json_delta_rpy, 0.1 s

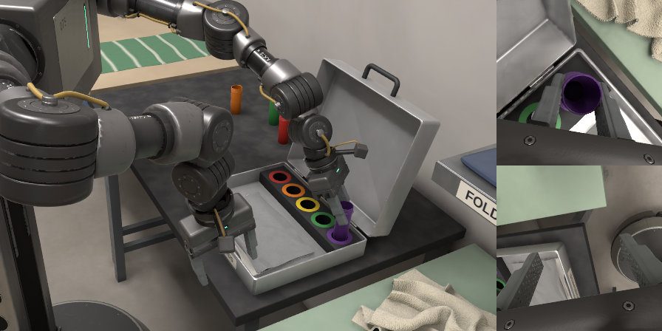R 466 -358 193, 19 11 -97, -84 -50 -23, 85. L 710 -83 103, 46 -19 -87, -39 -92 0, 32. Base. Camera 486 -1074 863, 1 84 -55, 100 3 6

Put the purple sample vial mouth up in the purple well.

{"left": {"position": {"x": 0.1, "y": 0.2, "z": -2.2}, "grip": 0.00}}
